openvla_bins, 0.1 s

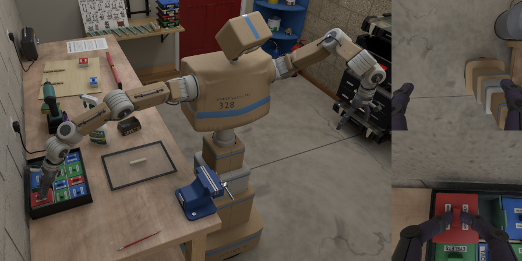R -606 250 1261, -45 79 41, -39 -59 70, 6, tips 0 -11 145, 0 11 146. L 664 -32 1360, -2 77 63, -92 23 -32, 126, tips 0 75 146, 0 -74 147. Base. Camera 1965, 2 -78 -63

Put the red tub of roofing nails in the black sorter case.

128 132 132 128 128 128 0 128 128 128 128 128 128 128 128 128 128 128 128 255 128 128 128 128 128 128 128 128 128
